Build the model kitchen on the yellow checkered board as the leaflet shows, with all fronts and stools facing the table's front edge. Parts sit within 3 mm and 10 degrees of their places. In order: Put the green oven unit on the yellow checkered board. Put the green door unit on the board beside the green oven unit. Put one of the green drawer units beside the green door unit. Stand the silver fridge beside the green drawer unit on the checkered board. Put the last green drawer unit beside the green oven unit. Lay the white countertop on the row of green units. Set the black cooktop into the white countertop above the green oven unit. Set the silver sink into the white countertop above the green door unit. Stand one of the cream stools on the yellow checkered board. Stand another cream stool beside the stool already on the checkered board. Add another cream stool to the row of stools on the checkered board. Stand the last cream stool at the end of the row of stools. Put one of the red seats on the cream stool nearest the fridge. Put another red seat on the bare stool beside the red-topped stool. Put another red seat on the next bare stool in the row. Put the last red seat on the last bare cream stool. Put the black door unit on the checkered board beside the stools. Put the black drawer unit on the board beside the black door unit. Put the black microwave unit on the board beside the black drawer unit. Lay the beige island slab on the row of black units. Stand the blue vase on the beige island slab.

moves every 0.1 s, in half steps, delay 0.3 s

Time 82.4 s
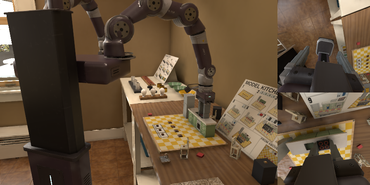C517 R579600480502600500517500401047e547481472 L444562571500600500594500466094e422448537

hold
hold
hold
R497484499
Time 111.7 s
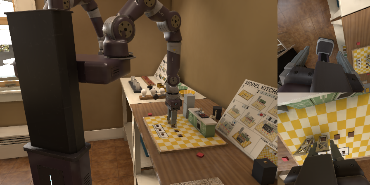C517 R542612493501600501517501401042e532486487 L444562571500600500594500466094e422448537

R497416497
R497438497
R495466498
R496486499
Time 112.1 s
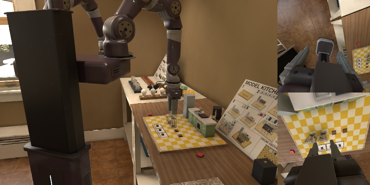C517 R542596492502600501517501401042e532470486 L444562571500600500594500466094e422448537

hold
R497498497
hold
hold
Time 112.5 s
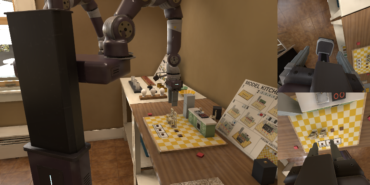C517 R542588493501600501517501401042e532461486 L444562571500600500594500466094e422448537

hold
B502500505
B506498518
B512496536
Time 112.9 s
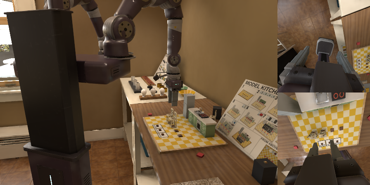C517 R542588492501600501517501401042e532461486 L444562571500600500594500466094e422448537

B518495551
B521495560
B521495561
B518495553
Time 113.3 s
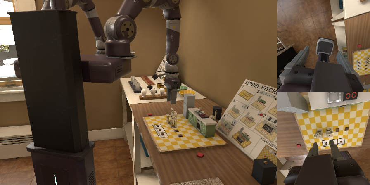C517 R541587503501600501524501403042e532461494 L438562574500600501596500473094e420448538

B514496540
B507498522
hold
hold
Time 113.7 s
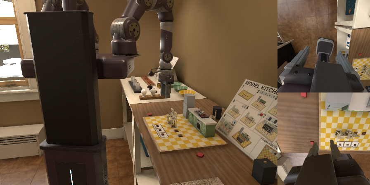C517 R536588529501600501539500408042e529461518 L423563582500600500599500489094e410448543

hold
hold
hold
hold
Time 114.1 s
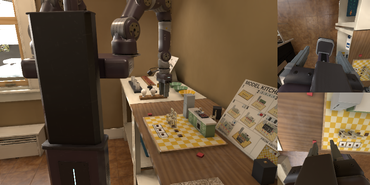C517 R535587531501600501542501409042e527461523 L420562581500600501600500491094e408447543

hold
hold
R497500497 L497500497
R497510499e501512502 L497510499e501514502
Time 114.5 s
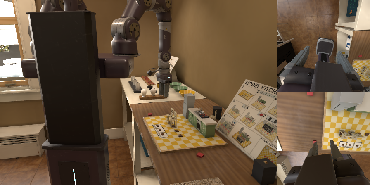C517 R535588532501600501542500409042e527461524 L421562582500600500600500491094e408448544

R497526499e501528502 L497526499e500528500
R497540499e501542502 L499540498e501542502
R497550499e500552500 L499550498e502550506
R499552496e500554500 L497552499e502552506
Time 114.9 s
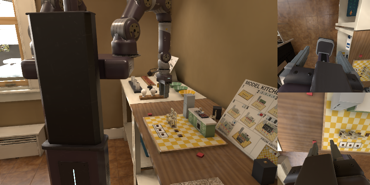C517 R535589532501600501541501409042e527462524 L420564582500600500600500491094e408449544

R499546496e500550500 L497548497e501550502
R497544499e500546500 L497544497e500548500
R497544499e501546502 L497544499e500548500
R497540497e501544502 L497542499e500546500
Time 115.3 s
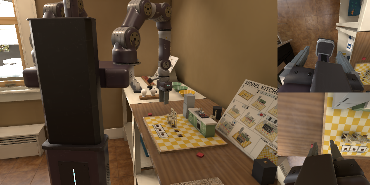C517 R535600531501600501542500409042e527473524 L421575582500600500600500491094e409458545

R497530499e500532500 L499532498e499538496
R499516498e501518502 L499516496e498522494
hold
L497498499
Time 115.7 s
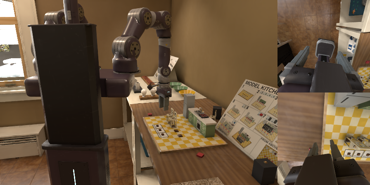C517 R535609531501600501542500409042e527482524 L420584582500600500600500491094e408468545

hold
hold
R497490499500500500478
R499476498
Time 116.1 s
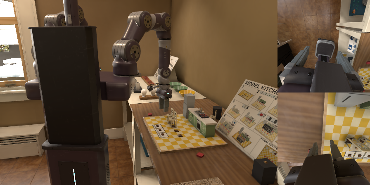C517 R535611531501600501542501409042e527484523 L421585582500600500600500491094e408471544

R505456496500498500500
R513442493500496500500
R516450490500496500500
R516466490500494500500
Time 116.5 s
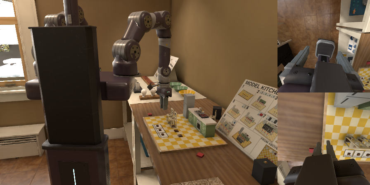C517 R535607531501600501542501409020e528482523 L421585582500600500600500491094e408471544

R516476490500494500500
R515478488500496500500
R515476488498496501500
R515476488497494499500
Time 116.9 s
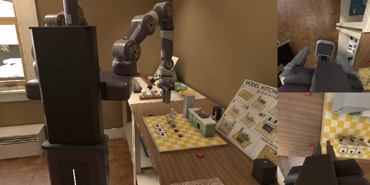C517 R539598530501600502545501411020e530472522 L421585582500600500600500491094e408471544

R528466484497490499500
R558444473497482499500
R587432463498476501500
R599438457500474500500
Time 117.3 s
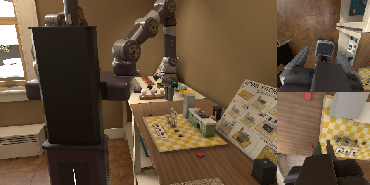C517 R543593528501600502549501413020e531468518 L421585582500600500600500491094e408471544

R599456457500472500500
R600476458499472498500
R600494458497472499500
R600508458497472499500
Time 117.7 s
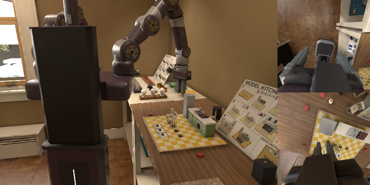C517 R561580520500600502563501422020e533461505 L421585582500600500600500491094e408471544

R597526457499472498500
R594546459499472498500
R585558464499474498500
R572562470501480497500
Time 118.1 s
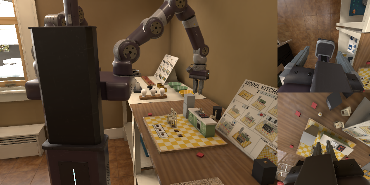C517 R582580511500600500577500437020e541466498 L421586582500600500600500491094e408471544

R553558477501484497500
R536550483501488497500
R522536490
R509522495
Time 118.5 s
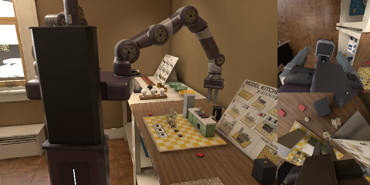C517 R599592503499600500587501450020e553481493 L421585582500600500600500491094e408471544

R499512498
R498504501499498498500
R498500501
hold
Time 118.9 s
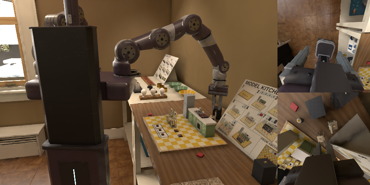C517 R603599501500600500589500454020e557490492 L421585582500600500600500491094e408471544

hold
hold
R499506496502502499500
R497516497502504499500
R497522497
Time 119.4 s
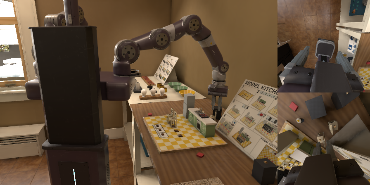C517 R603600501501600500589499455020e557490492 L421586582500600500600500491094e408471544

R497524499
R497524499
R497518499
R499510498
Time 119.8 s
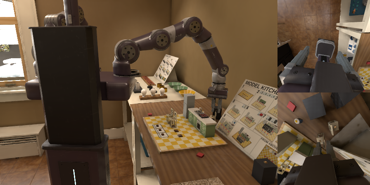C517 R603603501501600500588500453020e558492492 L421585582500600500600500491094e408471544

R497506499
hold
hold
R499498498500500500480
